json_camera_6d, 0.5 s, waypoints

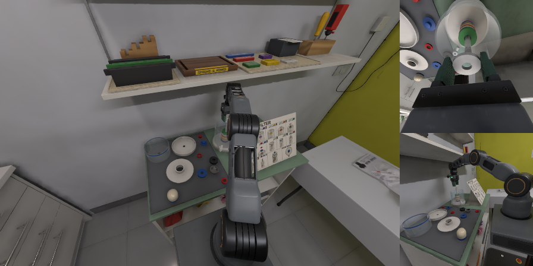R 179 -95 843, 0 74 67, 95 -21 23, 53. Base. Camera 745, 0 -73 -68
{"arm": {"position": [0.179, -0.095, 0.843], "rotation": [-0.314, -0.639, 0.702, 0.949, -0.213, 0.231], "gripper": 0.053}, "base": [0.000, 0.000, 0.000]}

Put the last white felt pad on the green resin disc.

{"arm": {"position": [0.180, -0.094, 0.856], "rotation": [-0.323, -0.642, 0.696, 0.946, -0.221, 0.235], "gripper": 0.045}, "base": [0.000, 0.000, 0.000]}
